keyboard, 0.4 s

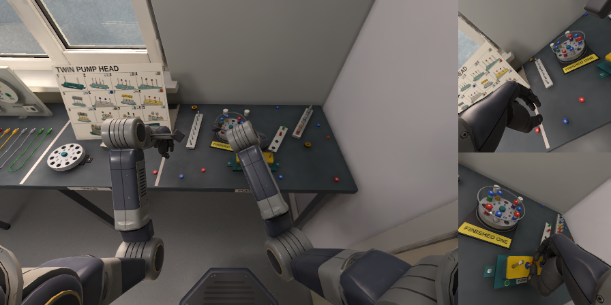R 81 565 435, 0 100 0, 51 0 86, 1, tips 18 34 106, 19 56 108, 7 44 66, -10 41 59, -21 41 53. L -206 502 393, 0 100 -1, 0 -1 -100, 14, tips 15 -32 125, 24 -61 126, 6 -62 126, -10 -40 66, -21 -39 59. Base. Head 0 52. Camera 636, 0 79 61, 100 0 0

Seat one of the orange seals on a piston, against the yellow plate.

R> f8 x1 thumb 2 11 -7 index 2 -10 -8 middle 0 1 -2 ring -1 1 -1 little 0 0 -1 L> x1
